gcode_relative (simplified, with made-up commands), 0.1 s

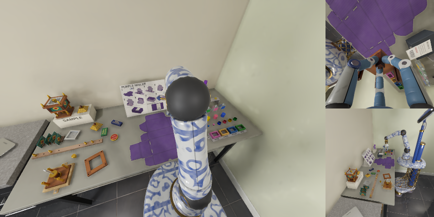R 458 -67 236, -7 -5 -100, 44 -90 1, 10, tips 0 -12 146, 11 8 146, -12 7 147. Base. Camera 20 128 759, 68 -19 -70, -27 -96 0

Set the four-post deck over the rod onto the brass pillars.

G91 G1 X0.0 Y0.0 Z0.0 A0.0 B0.0 C0.0 S0.0
M100 (base) 0.1 12.3 0.0
